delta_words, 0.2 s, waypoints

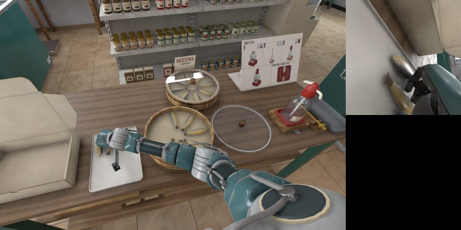R -292 694 424, 0 85 53, -100 -3 5, 20, tips 16 23 106, 17 71 107, 6 44 74, -10 40 66, -21 39 59. Base. Camera 1497, 0 76 65, 100 0 0

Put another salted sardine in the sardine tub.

R right 1 down 2 tipaway 0 close 7t502505500i501495500m500500499r500500500l500500500 B500500500
